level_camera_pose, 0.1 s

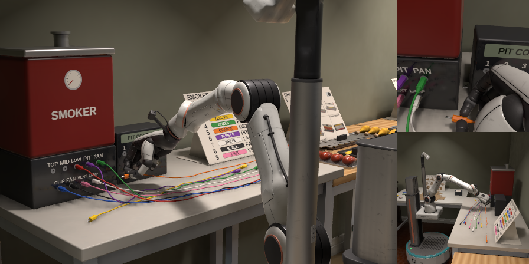R -221 474 1726, -45 86 -25, -50 -1 87, 0, tips 25 51 154, 26 79 157, 10 64 90, -14 60 80, -31 59 72. Base. Camera 522, 0 18 98, 100 0 0
R445619682455586475450499587000t500500500i500500500m500500500r500500500l500500500 B500500500

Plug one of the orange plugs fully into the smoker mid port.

R446607678453586479457498590000t501506498i501496498m500500501r500501500l501500500
